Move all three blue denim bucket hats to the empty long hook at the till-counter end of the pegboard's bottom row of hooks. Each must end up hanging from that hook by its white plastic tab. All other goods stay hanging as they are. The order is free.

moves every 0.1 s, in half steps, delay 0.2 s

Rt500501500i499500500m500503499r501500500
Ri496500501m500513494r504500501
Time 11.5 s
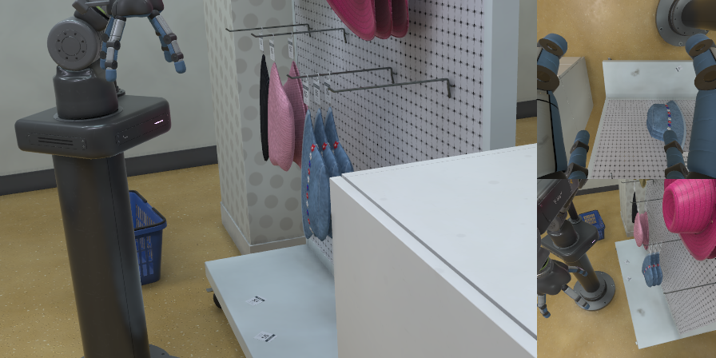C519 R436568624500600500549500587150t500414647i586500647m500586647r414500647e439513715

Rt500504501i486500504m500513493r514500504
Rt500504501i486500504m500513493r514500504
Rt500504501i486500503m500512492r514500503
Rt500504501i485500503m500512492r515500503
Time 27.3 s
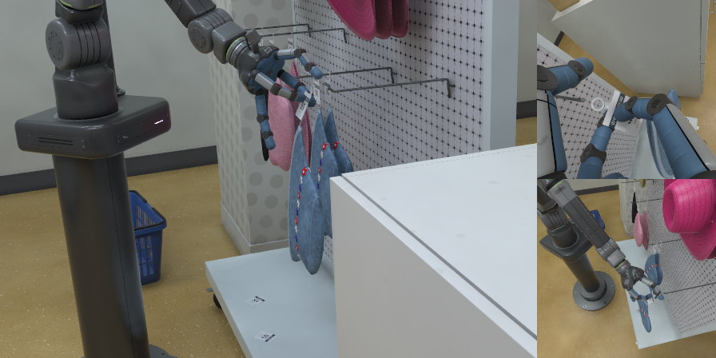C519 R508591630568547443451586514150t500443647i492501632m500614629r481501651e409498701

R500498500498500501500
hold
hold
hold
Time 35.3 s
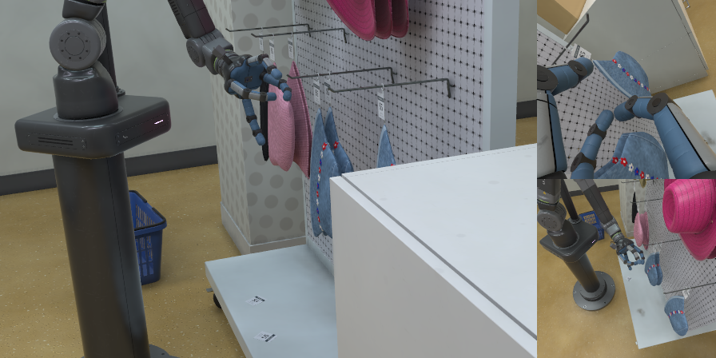C519 R493600676557534425479594527150t500443647i492500632m500614629r466500647e417497730

R478506583500510500500e485510582
R475508592e477510585
R475508602e469514587
R493508599500494500500e468514580
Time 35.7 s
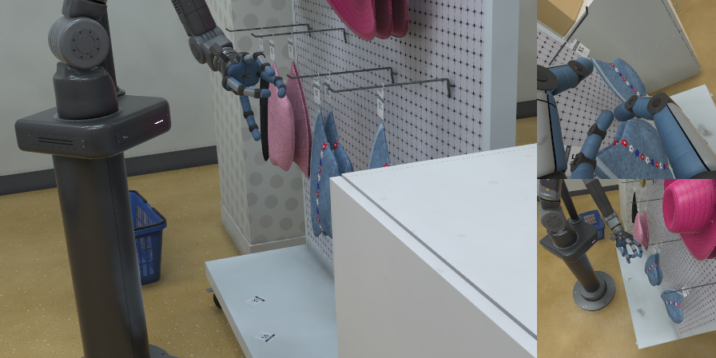C519 R490601688552534422481594529150t500443647i492500632m500614629r466500647e416498744

R519506587500484500500e474518571
R561506559500474500500e488526567
R594502534500468500500e502536569
R607500518500468500500e515540559
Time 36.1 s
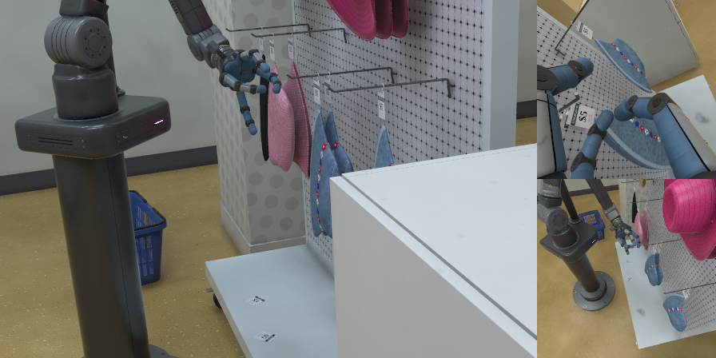C519 R488602705554534423481594528150t500443647i492500632m500614629r466500647e411500758

R600498512498470501500e524532537
R577500509500476500500e527522515
R554500504500482500500e521512501
R530500502
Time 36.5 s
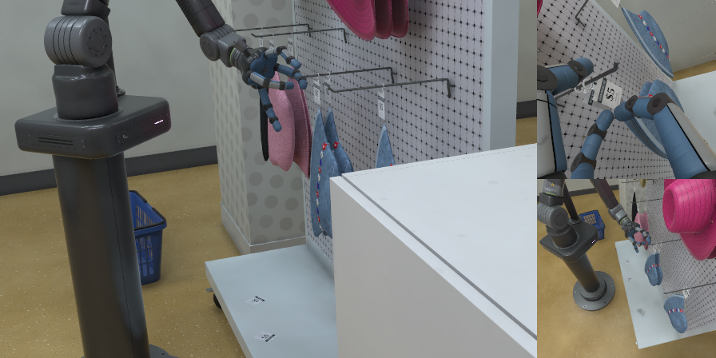C519 R506603711567534434476594524150t500443647i492500632m500614629r466500647e413507769

hold
hold
hold
hold
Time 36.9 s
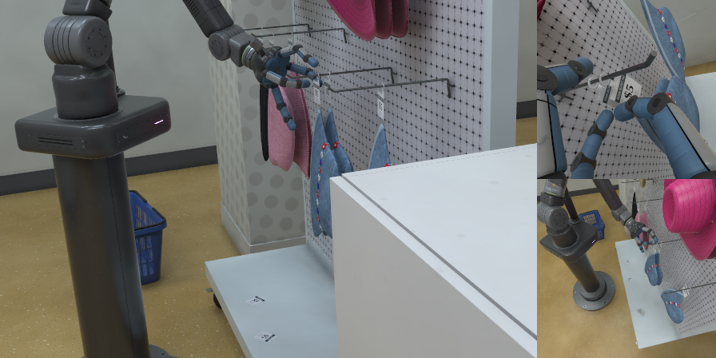C519 R513603711572534440474594522150t500443647i492500632m500614629r466500647e416509769

hold
hold
hold
hold
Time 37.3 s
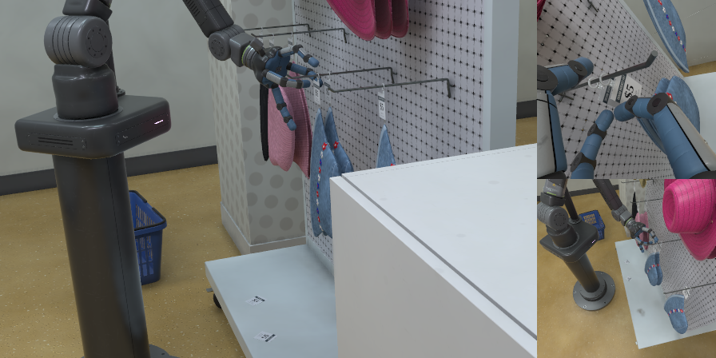C519 R513603711572534440474594522150t500443647i492500632m500614629r466500647e416509769

hold
hold
R498500491
R498500481
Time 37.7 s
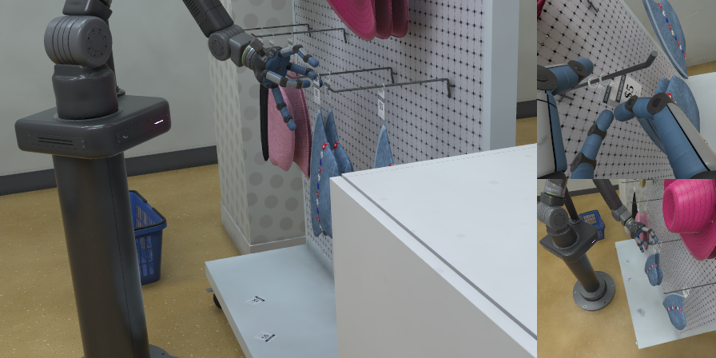C519 R513603711572534440474594522150t500443647i492500632m500614629r466500647e416509769

R501500472500502500500
R506500472
R509500473
R509500475
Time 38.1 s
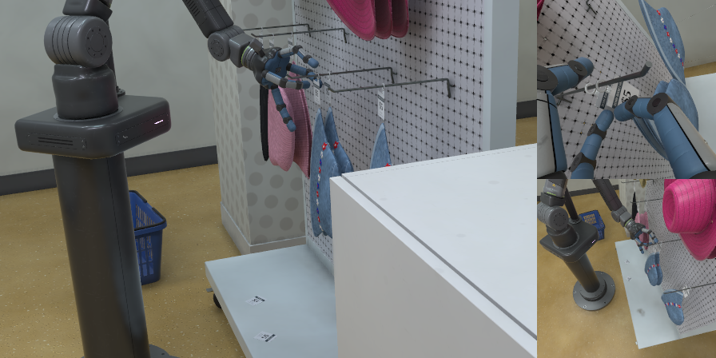C519 R513603709572534440474594522150t500443647i492500632m500614629r466500647e416508768

R507500482
hold
hold
hold
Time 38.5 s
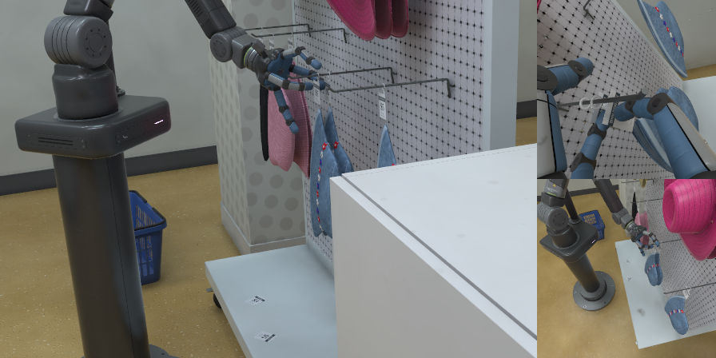C519 R514603704572534439474594522150t500443647i492500632m500614629r466500647e419509767

Rr504500500
Rr506500502
Rr506500501
Rr506500501
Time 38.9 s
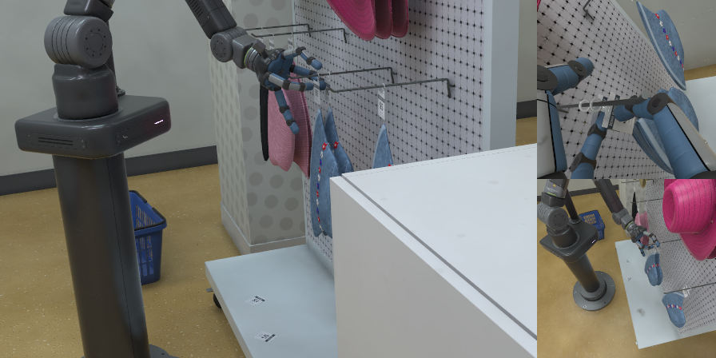C519 R515603704572534439474594522150t500443647i492500632m500614629r467500647e419509767

Rr506500501
Rr506500501
Rr506500501
Rr508500500
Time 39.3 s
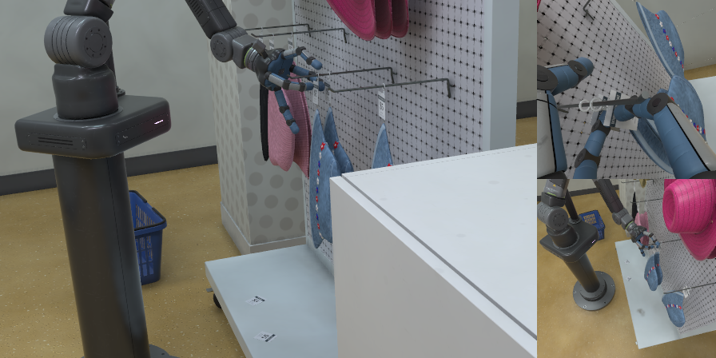C519 R515603704572534439474594522150t500443647i492500632m500614629r474500649e419509767

Rr508500499
Rr510500498
Rr512500496
Ri498499499
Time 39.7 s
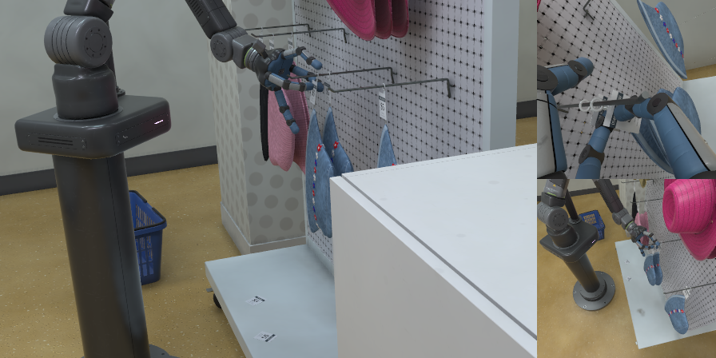C519 R515603704572534439474594522150t500443647i492500632m500614629r480500650e419509767

Ri497499498
hold
Ri495500497
Ri494500496r510501495
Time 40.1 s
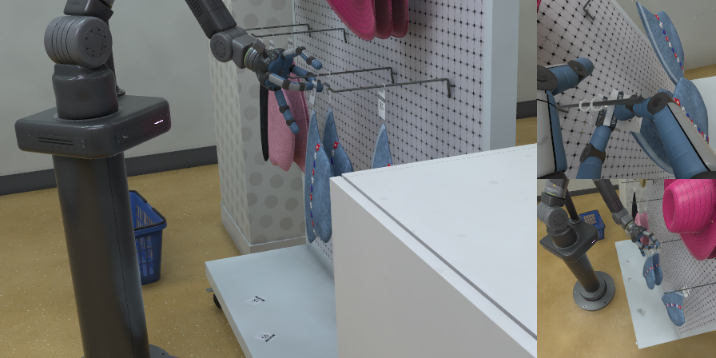C519 R514602704572534439474594522150t500443647i493500632m500614629r482500650e419509767

hold
hold
hold
hold
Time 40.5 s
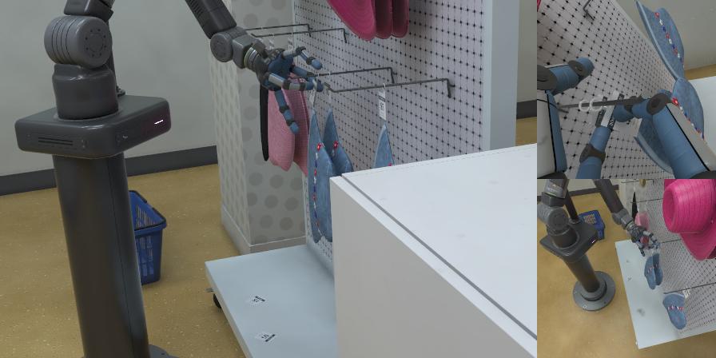C519 R514603704572534439474594522150t500443647i491500631m500614629r481500650e419509767

hold
hold
hold
hold
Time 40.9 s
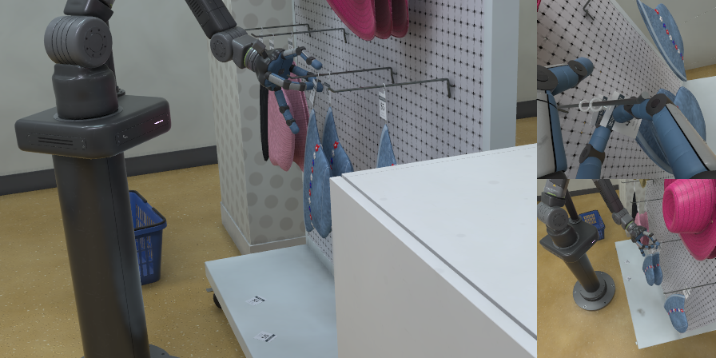C519 R515603704572534439474594522150t500443647i491500631m500614629r481500650e419509767

hold
hold
hold
hold
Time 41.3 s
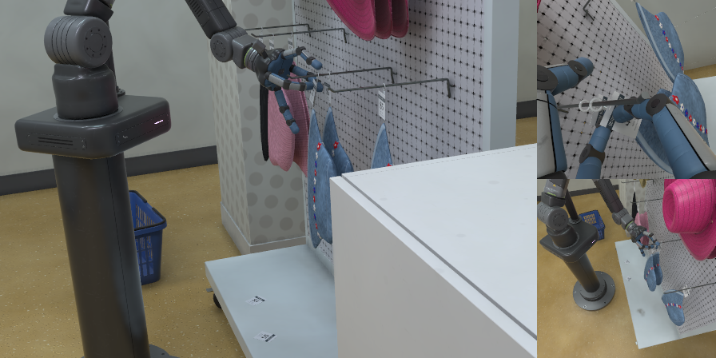C519 R515603704572534439474594522150t500443647i491500631m500614629r481500650e419509767

hold
hold
hold
hold
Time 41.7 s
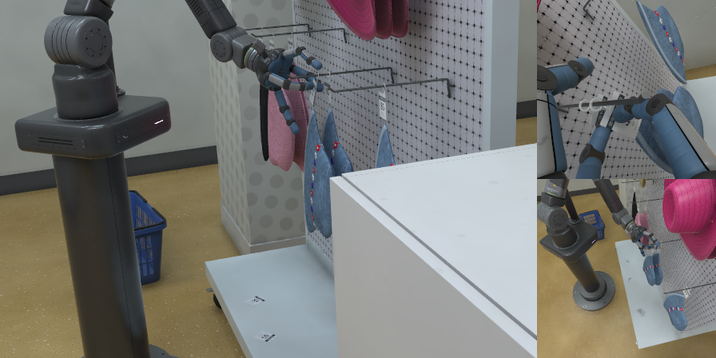C519 R515603704572534439474594522150t500443647i491500631m500614629r481500650e419509767

hold
hold
hold
hold
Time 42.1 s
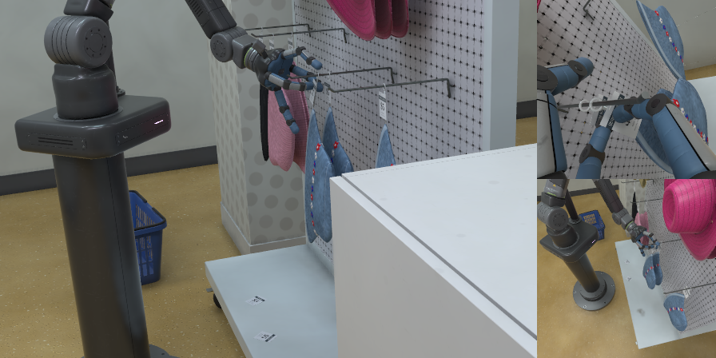C519 R515603704572534439474594522150t500443647i491500631m500614629r481500650e419509767

hold
hold
hold
hold
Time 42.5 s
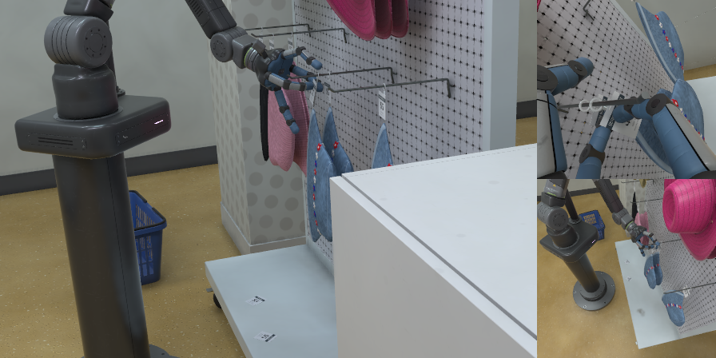C519 R515603704572534439474594522150t500443647i491500631m500614629r481500650e419509767

hold
hold
hold
hold
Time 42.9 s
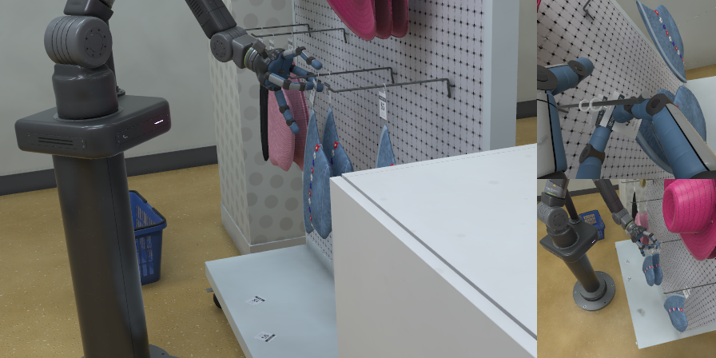C519 R515603704572534439474594522150t500443647i491500631m500614629r481500650e419509767

hold
hold
hold
hold
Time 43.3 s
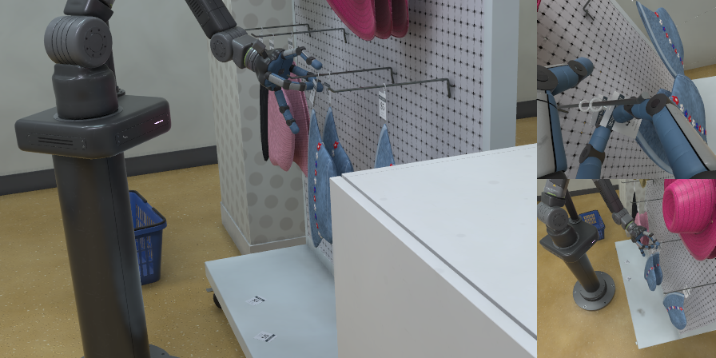C519 R515603704572534439474594522150t500443647i491500631m500614629r481500650e419509767

hold
hold
hold
R489498499500502503500
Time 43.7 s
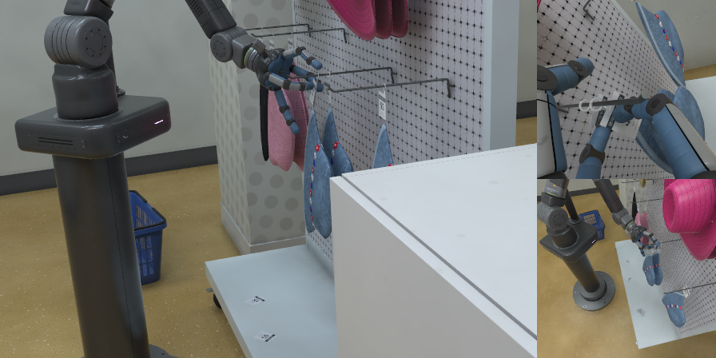C519 R515603704572534439474594522150t500443647i491500631m500614629r481500650e419509767

R476496495498504504500
R458494492498510507500
R447494487497514510500
R446494489496516511500e468486502
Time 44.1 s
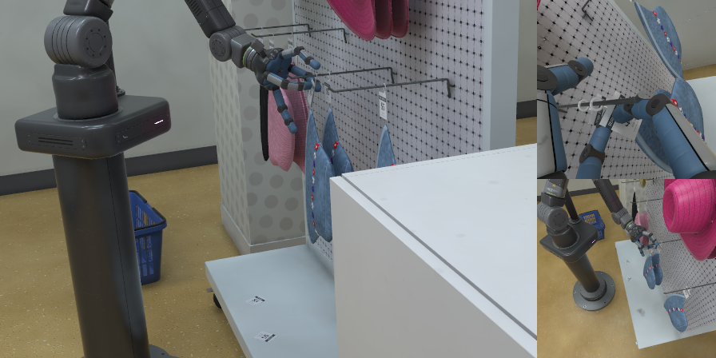C519 R513602704571535438473594522150t500443647i490500631m500614629r481500650e418508766

R451496489496514511500
R461498492496512508500
R468498492
R474492492500506503500
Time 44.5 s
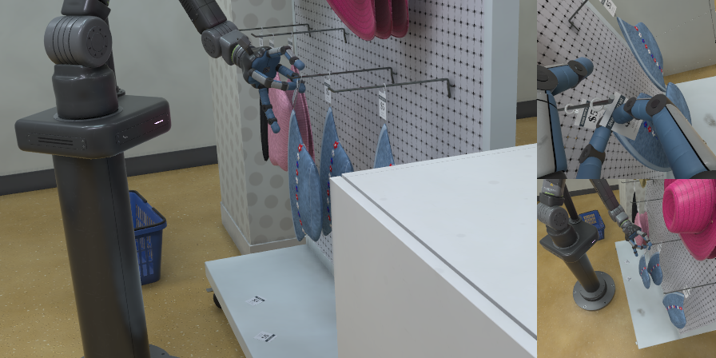C519 R503601702563537432469593522150t500443647i490501630m500614629r481500650e413505766

R478486491
R480484493
R481484495498502501500e482478471
R479484489498506501500
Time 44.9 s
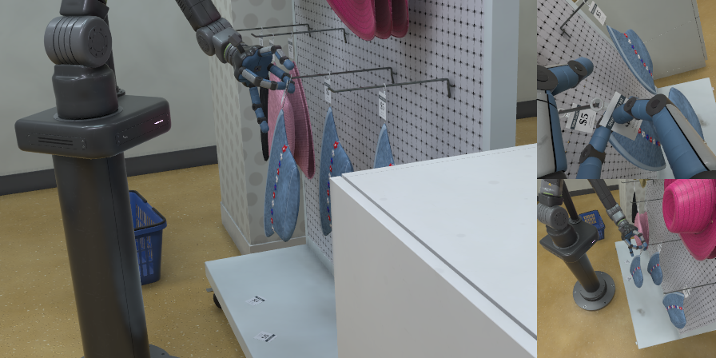C519 R498600700559538429468592523150t500443647i490501630m500614629r481500650e409503764

R477484480498510501500
R472484464497516500500
R473484448497518500500
R484484424498510501500
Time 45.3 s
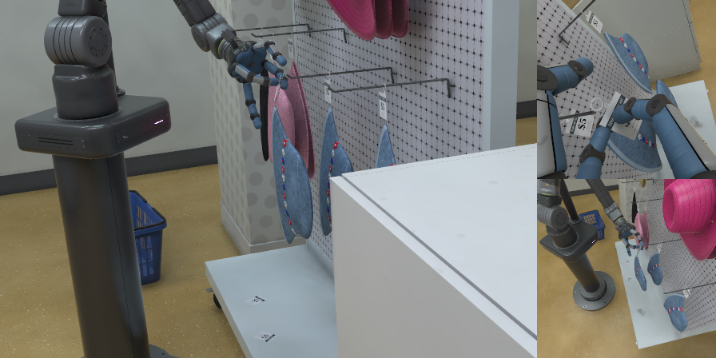C519 R494597698557538427468592524150t500443647i490501630m500614629r481500650e407499759

R504482404501496504500
R521480386500484507500
R529480377500478507500
R531480376502476509500
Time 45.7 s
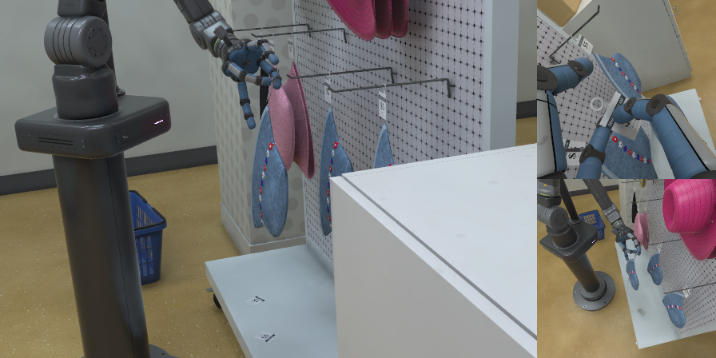C519 R491594686552538424469592525150t500443647i490501630m500614629r481500650e407497754

R529482380502476509500
R524484406502480506500
R515490438501486504500
R510494464501490502500
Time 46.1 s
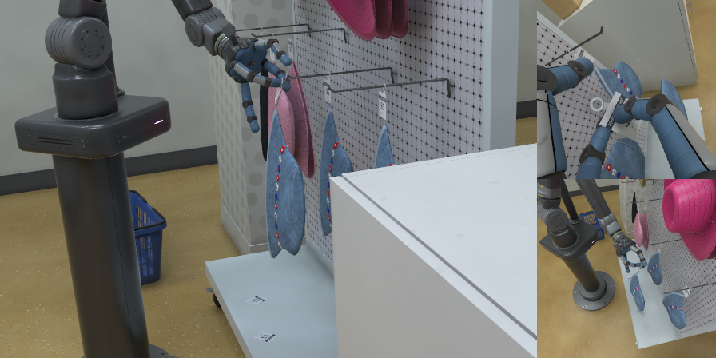C519 R497591664560542432461590521150t500443647i490501630m500614629r481500650e411495742

R509496473
R508496474501494502500
R508496474500494503500
R508496474500494503500e500498470
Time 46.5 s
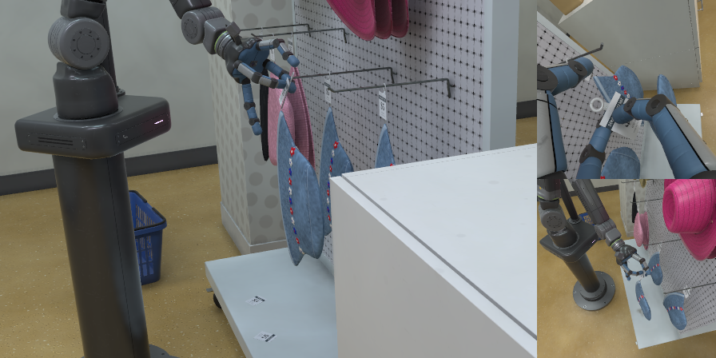C519 R499590654564543436458589519150t500443647i490501630m500614629r481500650e412495735

R508500474501494502500e494496456
R506498472501494502500e486494443
R508496471e482494441
R510494470498496501500e483496442
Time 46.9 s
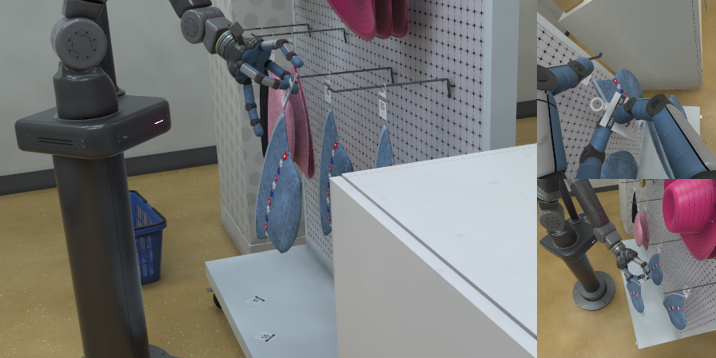C519 R501589650565545439456588517150t500443647i490501630m500614629r481500650e413495730

R511496469500496503500e489500446
R513496467e490502447
R513498467501496502500e491504449
R515500461500496503500e495508448
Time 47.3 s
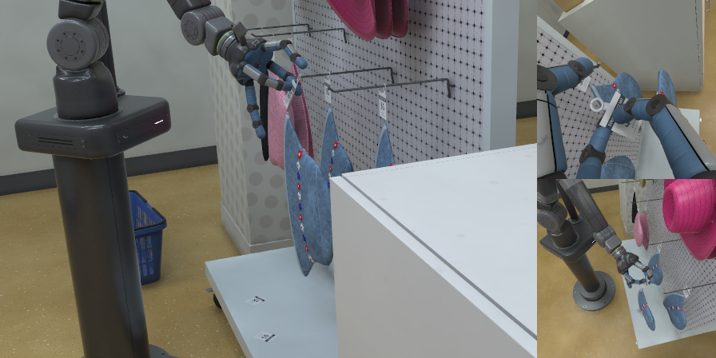C519 R502589644566545440455588516150t500443647i490501630m500614629r481500650e410494720

R523502447e506514445
R528506441500498503500e514518446
R525506448500500503500e516518455
R518506464
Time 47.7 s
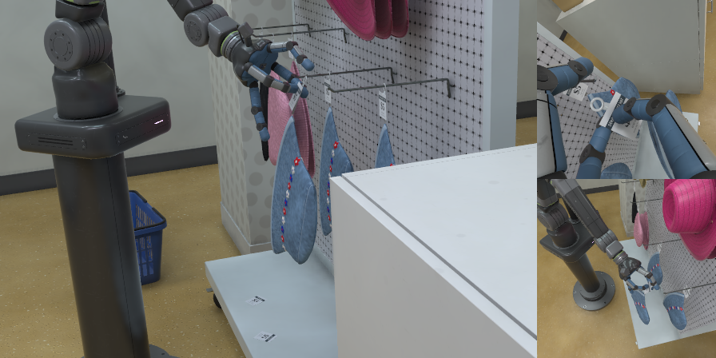C519 R505589637567546442453587515150t500443647i490501630m500614629r481500650e409496710

R508504481
hold
hold
hold
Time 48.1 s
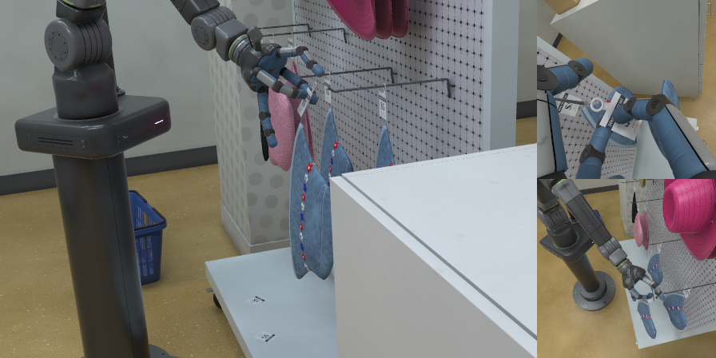C519 R509590630566547442451586515150t500443647i490501630m500614629r481500650e412498704

R500500500
hold
hold
hold
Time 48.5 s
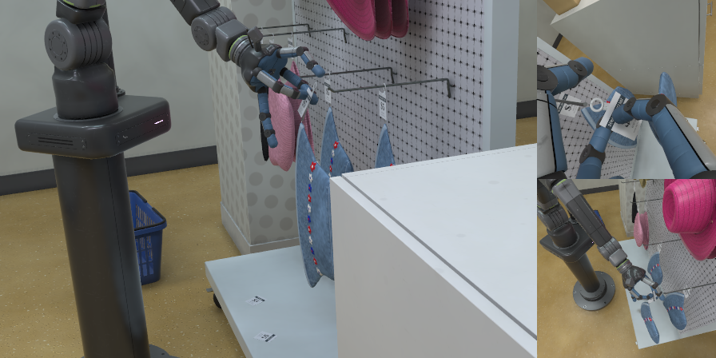C519 R509590630566547442452586515150t500443647i490501630m500614629r481500650e412498704

hold
R510498503
R519498505
R526500508e511506494
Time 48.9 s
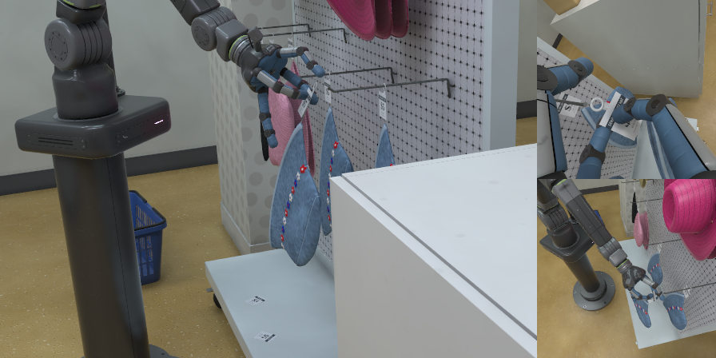C519 R509590630566547442452586515150t500443647i490501630m500614629r480500650e412498704

R523502507e510506493
R519504505e510506493
R515508506e511506494
R514512505
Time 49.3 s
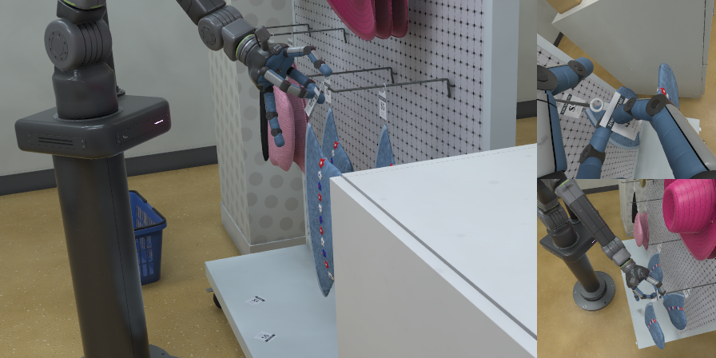C519 R513590630566547442452586515150t500443647i490501630m500614629r481500650e414499703

R512512503
R515512503500500497500
R516512505501502494500
R518514507503502490500
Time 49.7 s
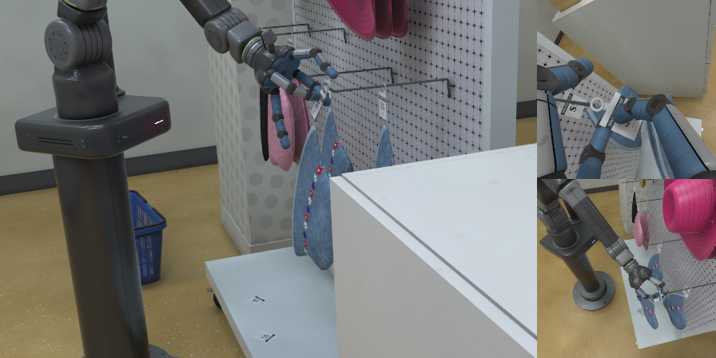C519 R516592631566547442451586515150t500443647i490501630m500614629r480500650e416500702

R520510507503502485500
R525510509505502481500
R531508511506504478500
R544508514508504474500
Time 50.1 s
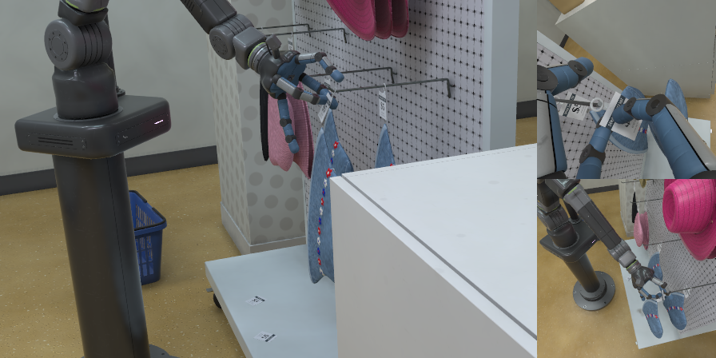C519 R519594632568544442456589516150t500443647i490501630m500614629r480500650e418502700

R551508517510506467500
R555508516510506464500
R552508518509506465500
R543508513506504475500
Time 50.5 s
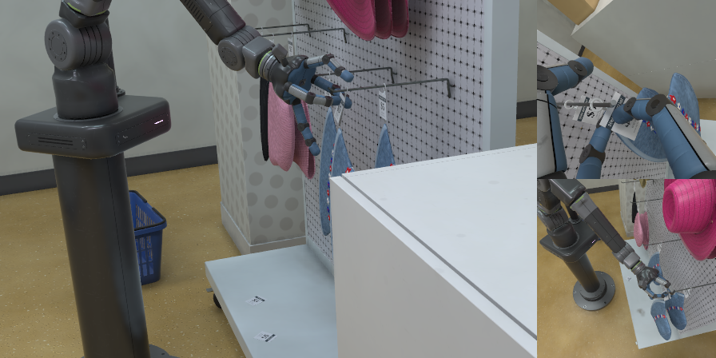C519 R526595634573536442472593521150t500443647i490501630m500614629r481500650e422507696

R530508510503502485500e526522495
R516504505501500492500e517512502
hold
R502500499
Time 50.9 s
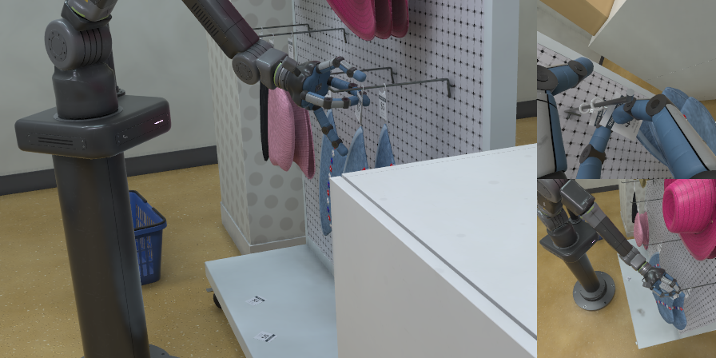C519 R534596637576526441488596526150t500443647i490501630m500613629r481501650e428512692

hold
hold
hold
Ri502500504r494500500
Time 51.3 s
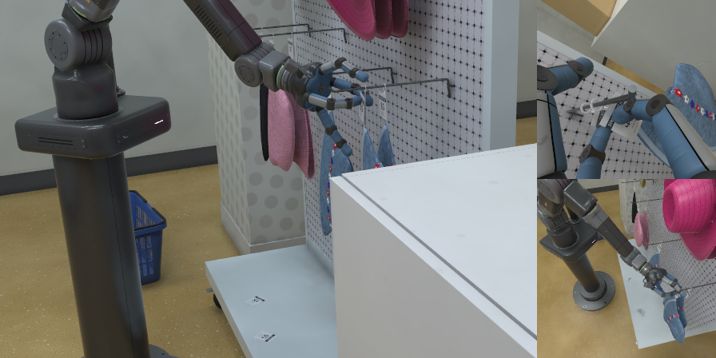C519 R535597637577524441490596526150t500443647i490501630m500613629r481501650e429513692

Ri504500505
Rr494500500
Rr494500500
Ri500500499r494500499
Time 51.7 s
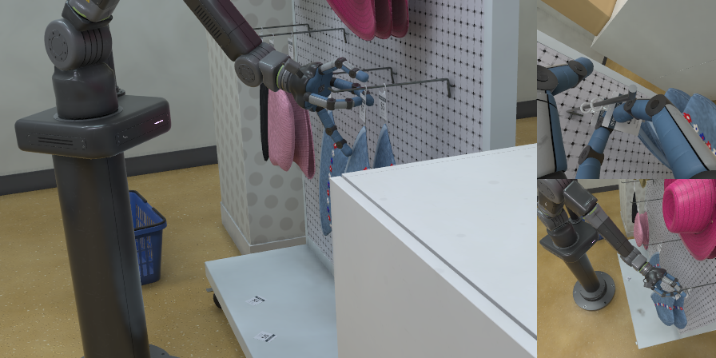C519 R535597637577524441490596526150t500443647i491501633m500614629r477501650e429513692

Ri499500498r494499499
Ri499500498r494499499
Ri499500498r495499499
Rr497500499
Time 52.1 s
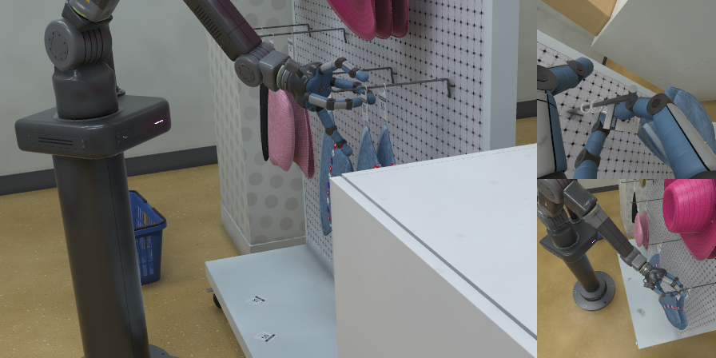C519 R535597637577524441490596526150t500443647i493501634m500613629r470501649e429513692

Rr499500498
Rr500500498
hold
hold
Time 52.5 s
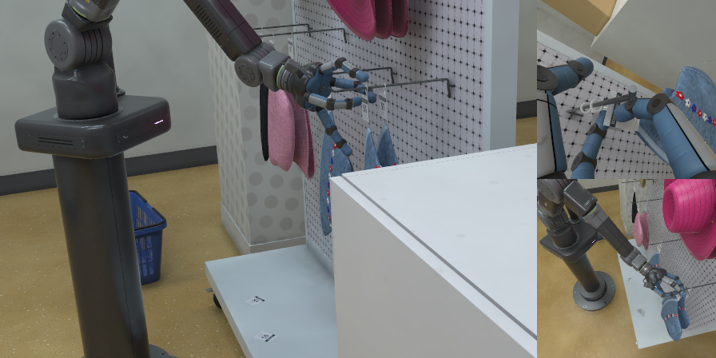C519 R535597637577524441490596526150t500443647i492501632m500613629r466500648e429513692

R500500503
R497500515
R493500530
R487500543
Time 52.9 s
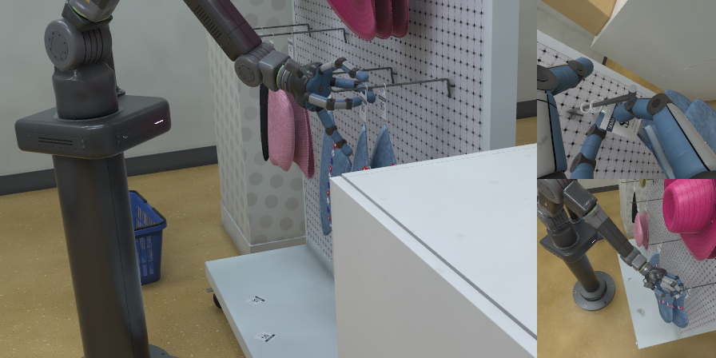C519 R535597637577524441490596526150t500443647i492501632m500613629r466500646e429513692

R480500543
R463500541499502506500
R444504538499500508500
R419504539497500512500
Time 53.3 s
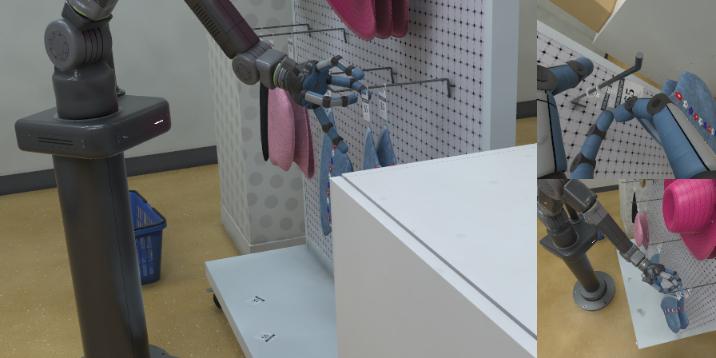C519 R533597644577524441490596526150t500443647i492501632m500613629r466500646e428511695

R399508540495500514500
R387506544495500516500
R384508546495502516500
R394508556497508515500
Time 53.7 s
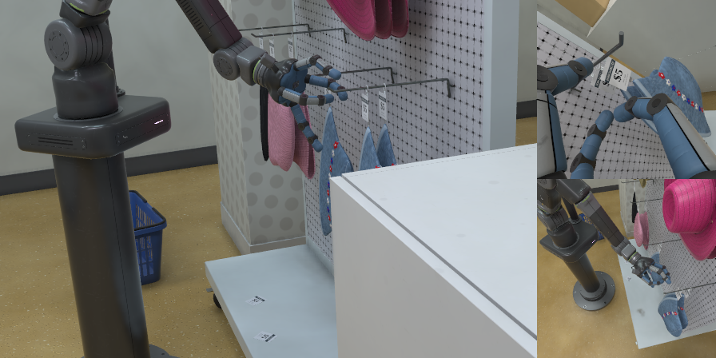C519 R520598651575528440484595525150t500443647i492501632m500613629r466500646e422505700

R412508565499514511500
R441506561499516506500
R467506548500514503500e503492543
R485506539500512503500e516496553
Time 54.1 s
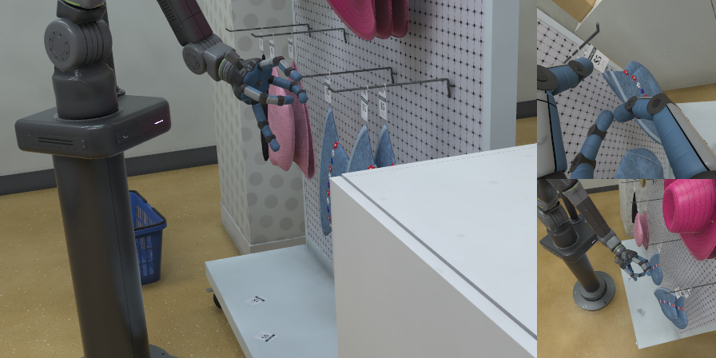C519 R501599661570534437476594523150t500443647i492501632m500613629r466500646e414498709

R491504537500512500500e519498564
R491502537500514500500e516500566
R490500536500514500500e513500563
R489502541500514500500e509502564
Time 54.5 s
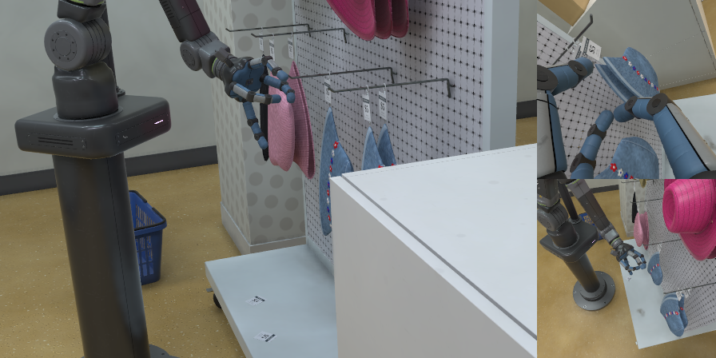C519 R496600669564534432477594525150t500443647i492501632m500613629r466500646e415496718

R488504550500514500500e507504568
R485504557500514500500e503506573
R483504561500512500500e499506574
R483504563500512500500e494508575
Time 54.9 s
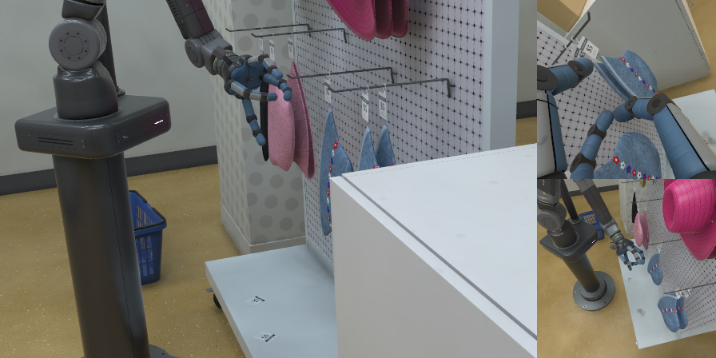C519 R493600676558534426479594527150t500443647i492501632m500613629r466500646e417497729

R480506576498510501500e488510580
R477506588498510501500e480512586
R477508598500504500500e472512585
R482508605500498500500e467512578
